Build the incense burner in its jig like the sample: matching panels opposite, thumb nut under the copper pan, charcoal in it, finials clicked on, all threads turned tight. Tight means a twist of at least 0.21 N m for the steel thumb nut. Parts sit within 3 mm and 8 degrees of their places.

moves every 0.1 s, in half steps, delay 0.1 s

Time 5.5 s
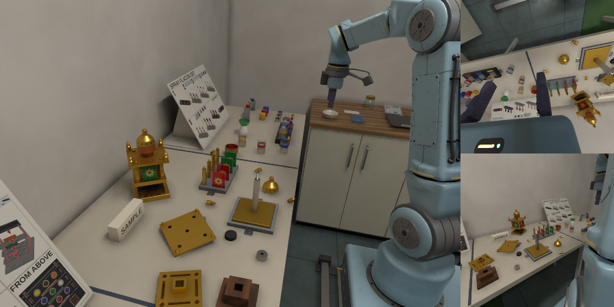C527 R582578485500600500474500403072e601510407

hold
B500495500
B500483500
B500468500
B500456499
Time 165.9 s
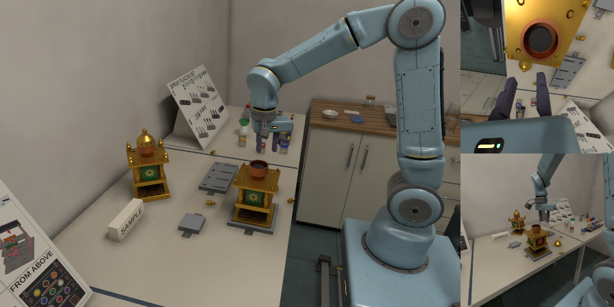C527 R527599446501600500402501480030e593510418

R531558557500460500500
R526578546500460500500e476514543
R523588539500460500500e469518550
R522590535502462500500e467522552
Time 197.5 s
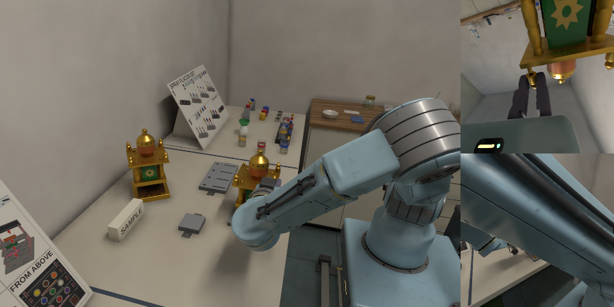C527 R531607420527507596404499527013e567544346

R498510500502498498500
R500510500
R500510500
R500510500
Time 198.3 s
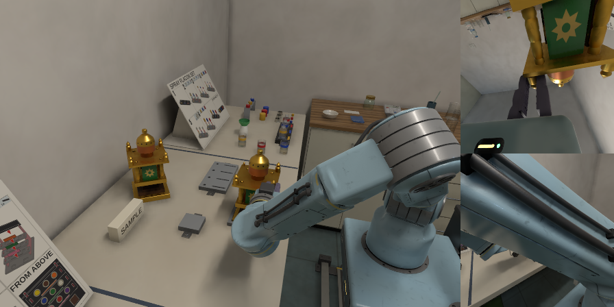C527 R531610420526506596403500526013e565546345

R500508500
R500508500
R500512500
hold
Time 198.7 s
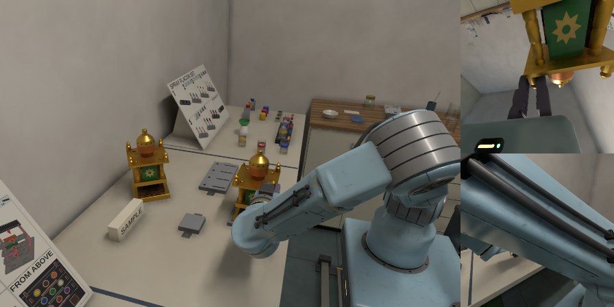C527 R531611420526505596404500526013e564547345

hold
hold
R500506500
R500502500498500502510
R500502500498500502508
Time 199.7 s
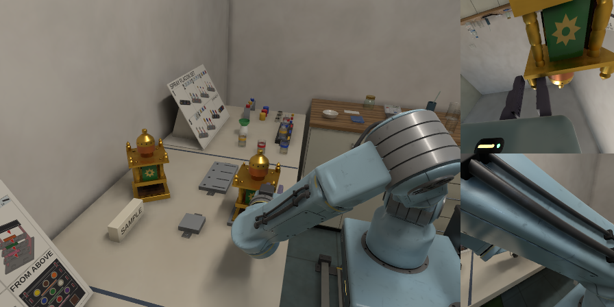C527 R531611420526506596404499526021e564547345

R497492494
R492484483
R491474475498500502500
R500468486489500509500
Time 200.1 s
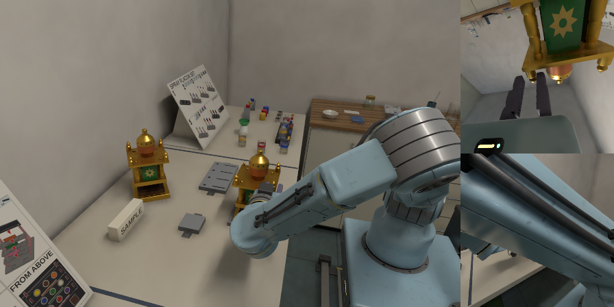C527 R530608417526506596403499526021e566546344

R511466508478500515500
R525472540465502524500e553420559
R538478565455504532500e566414569
R546486579451506536500e570418578
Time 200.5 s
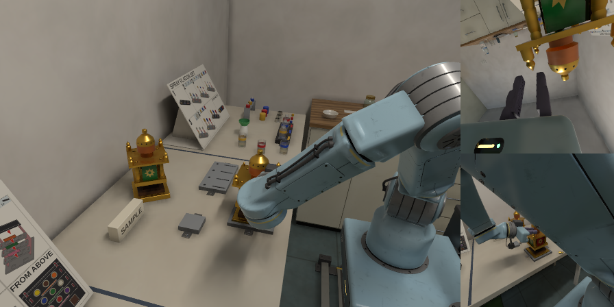C527 R534602422525530592405491528021e575533353

R550494581447510537500e575420593
R554502580443512537500e575428605
R554506578445512535500e576436615
R546508565454512526500e565454607
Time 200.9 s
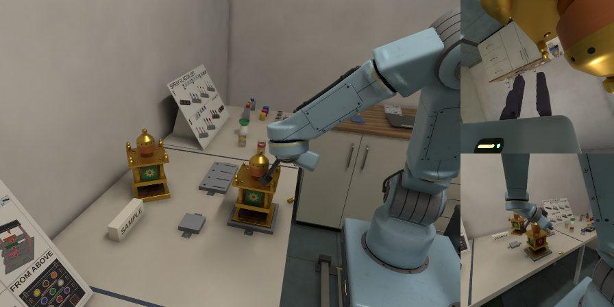C527 R545601440517570570411480542021e591516373

R539508554459512521500e556468598
R532508547463510517500e547478585
R527516538465510518500e536484579
R519526527468510516500e531488589
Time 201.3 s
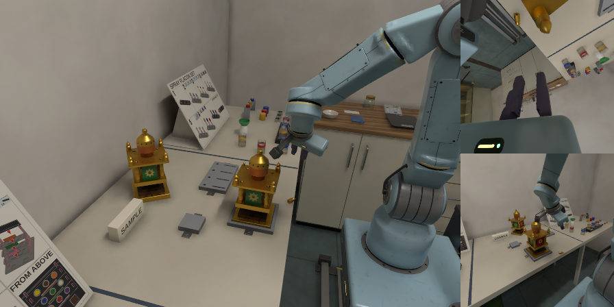C527 R553603451509590544419481555021e603508395

R512530520468512514500e541494618
R510534519468512514500e545504635
R503546510466512514500e534516638
R496556501464512511500e519524630
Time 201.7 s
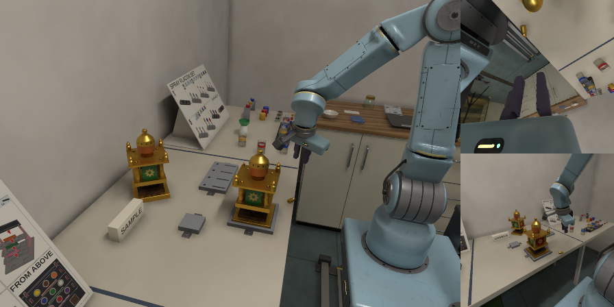C527 R555610456501598520426488566021e611507419

R494564499462512511500e505532618
R492568497460512511500
R493576495456514512500
R490576497456516510500
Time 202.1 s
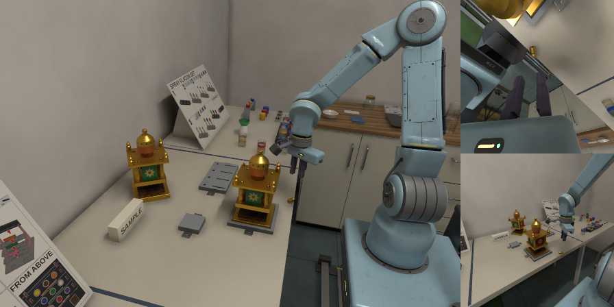C527 R554625455494599490433503574021e613514447

R493570495460514509500
R494560497467510508500
R496538499481506506500
R498518498492502501500
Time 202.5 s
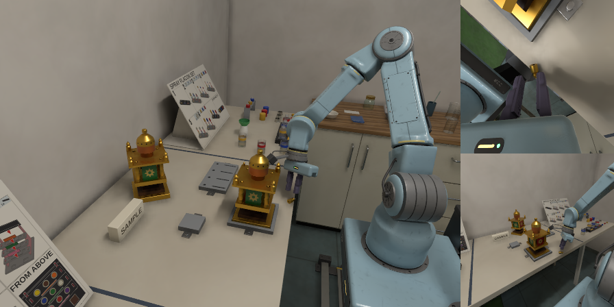C527 R552640454486592464439520577021e616531474

R500506498498500500500
hold
hold
hold
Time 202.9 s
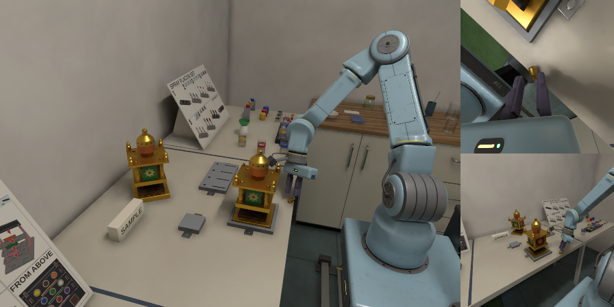C527 R552641454485592463440522577021e616534478

R500510498
R502518498502502502500
R504524497
R505522495500500500497
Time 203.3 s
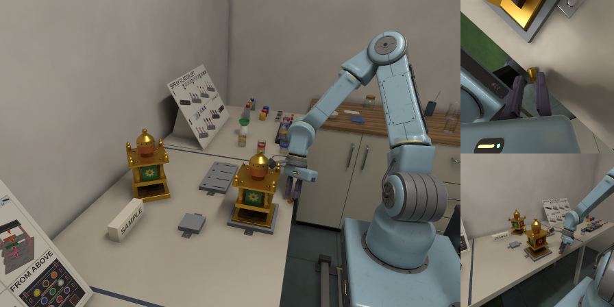C527 R553644454484592464440520577021e615535478

R503514494500500500500
R503506496
hold
hold
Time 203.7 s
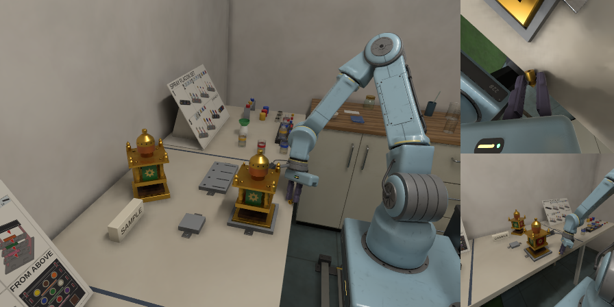C527 R553646453484592464440520577018e613536479

R500500500500500500482
hold
hold
hold
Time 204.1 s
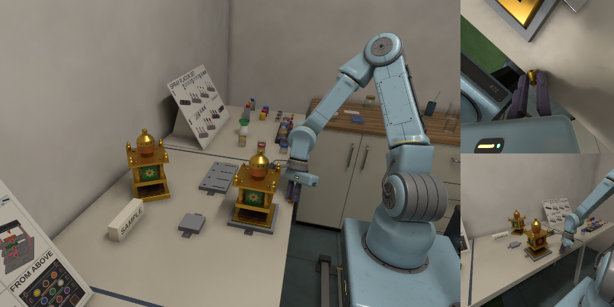C527 R553646453484592464440520577013e613536479

hold
hold
R500492500
R502480500500496502500
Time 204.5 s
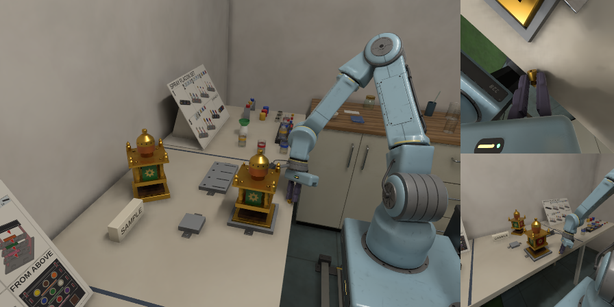C527 R553646453484592464440520577013e613536479

R502464500501486508500
R502450502500474516500
R500442502499460524500
R499440504500448530500
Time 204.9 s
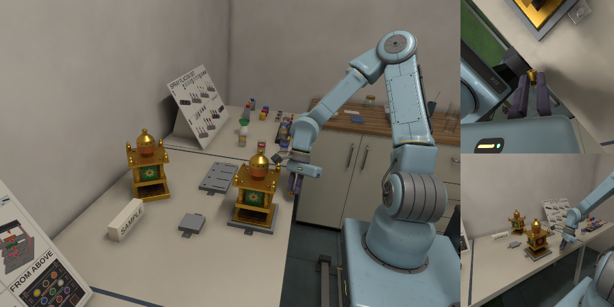C527 R554637453482590461428514568013e620534477

R499438504502442534500
R501436504501442538500
R501438504501442540500e571552527
R501438504503442541500e563558530
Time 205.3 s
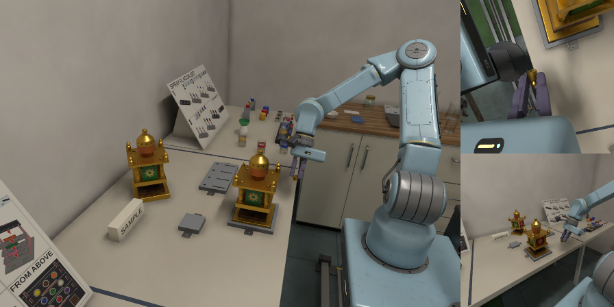C527 R554623454476585453406491532013e636540481

R499438504505446541500e553556527
R500436502506446545500e545558526
R502438502506448545500e537560527
R501440504506448545500
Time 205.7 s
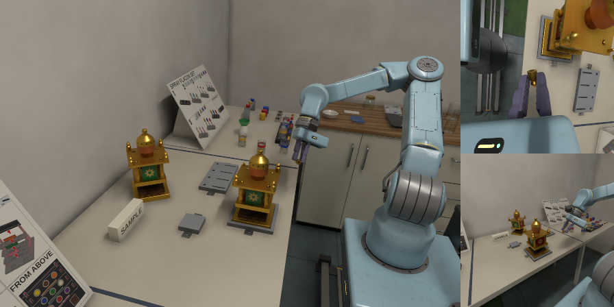C527 R554609455471579445409460491013e648552486

R499438504508450547500
R497438504510452550500
R492448499510454548500
R480458497510454550500e482546528
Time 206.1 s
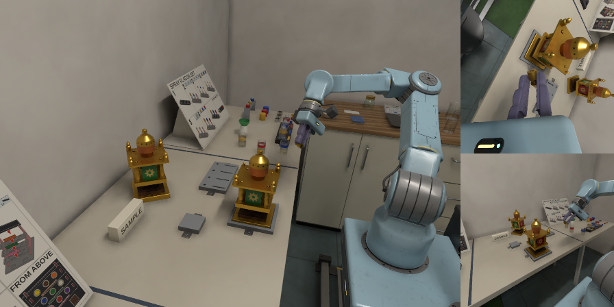C527 R554596456465571438439433458013e653564492

R463474491512456550500e471520520
R451486488513458552500e459510519
R442492484513458554500e453508520
R442498484513460554500e454506516
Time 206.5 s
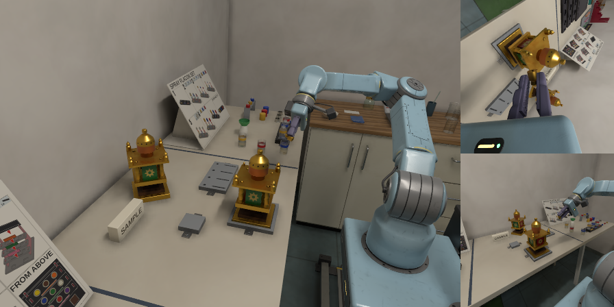C527 R545591453462562432485423438013e647570497

R440498484515462556500e452504514
R439500486515466556500e452512516
R443508486515466556500e453520518
R447518489516468559500e458520515
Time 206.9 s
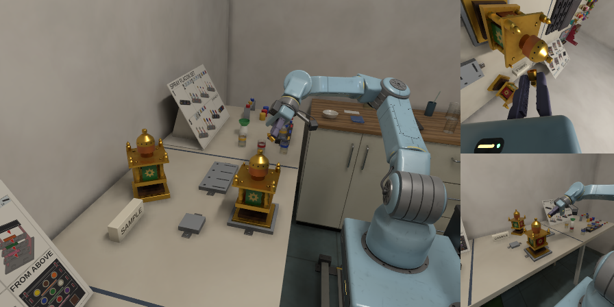C527 R532591450458553426535434433013e636572501

R453528492518470561500e464530515
R458536495518472559500e468536516
R460542497518474559500e468538514
R462544497517476555500e470542514
